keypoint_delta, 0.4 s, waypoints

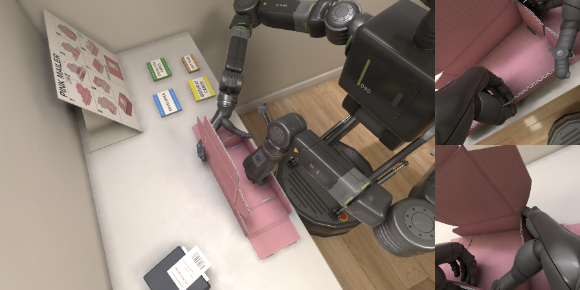R -1 732 404, 41 41 -81, -91 13 -39, 96, tips 18 -34 108, 21 127 110, 4 128 111, -13 127 107, -30 123 86. L 100 755 349, 30 95 13, 87 -32 37, 5, tips 15 -35 125, 20 -55 124, 4 -55 123, -12 -54 120, -27 -54 109. Base. Camera 781, -4 86 50, 100 5 0

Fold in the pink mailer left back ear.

R500507500499504501499500501t485504501i500497502m500499501r500500501l500500499 L521444503488511484445509479t500510499i501489501m500489502r500488501l500485500 B500500500
